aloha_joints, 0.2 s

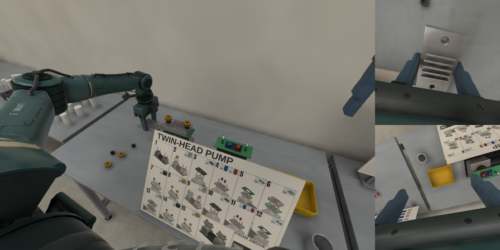R joints 135 35 -103 98 -52 98 -118, 394 -136 476, 0 0 -100, 0 100 0, 110. L joints 85 58 -101 66 94 -75 -79, 518 460 138, -1 0 -100, 100 5 -1, 56. Torso joints 450. Base. Head 29 40. Camera 104 41 608, 67 37 -64, 48 -88 0
[1.477, 1.010, -1.765, 1.156, 1.637, -1.308, -1.376, 0.51, 2.355, 0.607, -1.804, 1.719, -0.910, 1.713, -2.058, 1.00, 0.450, 0.000, 0.000, 0.000, 0.498, 0.700]

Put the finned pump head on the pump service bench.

[1.352, 0.955, -1.765, 1.072, 1.639, -1.188, -1.402, 0.42, 2.354, 0.610, -1.805, 1.725, -0.912, 1.709, -2.056, 1.00, 0.453, 0.000, 0.000, 0.000, 0.498, 0.700]
